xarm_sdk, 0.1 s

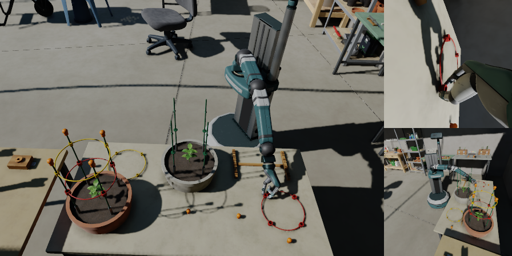R 365 771 659, 58 22 -79, -30 95 4, 6, tips 16 32 124, 16 62 125, 7 44 70. Base. Camera 1054 1278 1911, -31 -63 -71, -90 43 2
arm.set_servo_cartesian([364.5, 770.7, 658.6, 177.1, 37.9, -164.1])
arm.set_gripper_position(57)
arm.move_thumb(15.6, 31.8, 124.0)
arm.move_index(16.0, 62.4, 124.9)
arm.move_middle(6.6, 44.2, 70.0)
base.move(0.0, 0.0, 0.0)

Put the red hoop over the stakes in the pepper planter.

arm.set_servo_cartesian([364.3, 770.6, 669.9, 176.3, 38.2, -164.9])
arm.set_gripper_position(0)
arm.move_thumb(16.5, 43.8, 120.4)
arm.move_index(17.5, 51.1, 121.2)
arm.move_middle(6.6, 44.1, 68.0)
